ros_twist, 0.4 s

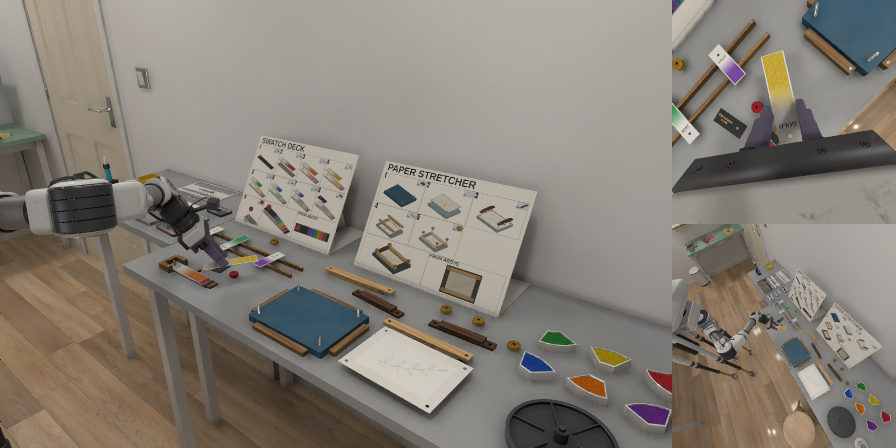R 727 -16 93, 52 -14 -84, -26 -97 0, 33. Base. Camera 428 -1149 680, 44 80 -41, 87 -50 -3

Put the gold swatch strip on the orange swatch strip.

twist: {linear: {x: -0.049, y: 0.112, z: 0.001}, angular: {x: -0.01, y: 0.00, z: -0.71}}
gripper: {position: 0.023}
cmd_vel: {linear: {x: 0.000, y: 0.000}, angular: {z: 0.000}}
